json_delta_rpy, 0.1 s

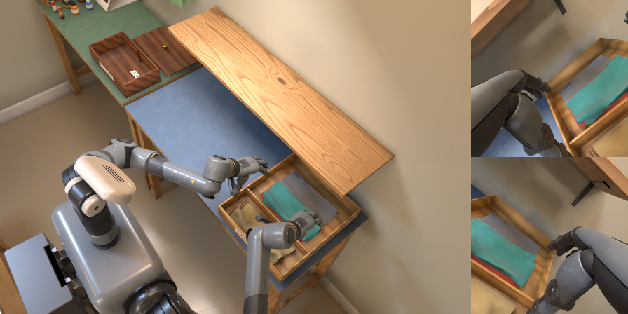R 592 -137 1024, 19 2 -98, 97 12 19, 96, tips 17 -13 122, 29 105 124, 6 107 125, -18 107 121. L 572 100 1024, 20 0 -98, -98 1 -20, 96, tips 16 13 121, 29 -106 123, 6 -107 125, -18 -107 121. Base. Camera 42 -456 2259, 36 44 -82, 82 -57 5

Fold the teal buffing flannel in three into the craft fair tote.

{"right": {"position": {"x": -6.6, "y": -2.4, "z": 4.3}, "rotation": {"roll": -0.3, "pitch": 0.5, "yaw": 0.4}}, "left": {"position": {"x": -7.1, "y": 2.3, "z": 4.4}, "rotation": {"roll": 0.1, "pitch": 0.4, "yaw": -0.5}}}
